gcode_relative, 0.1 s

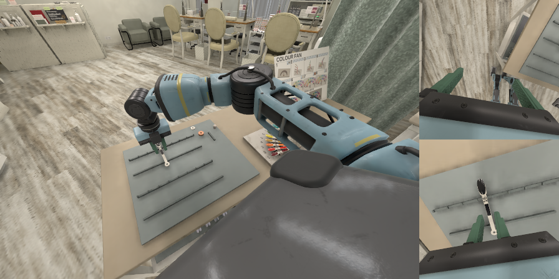R 600 -107 50, -1 -2 -100, -14 -99 2, 24. L 423 287 301, 0 0 -100, 0 -100 0, 110. Base. Head -37 47. Camera 198 -48 486, 54 -41 -73, -61 -79 0

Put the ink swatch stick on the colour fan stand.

T1 G91 G1 X0.7 Y0.0 Z-6.1
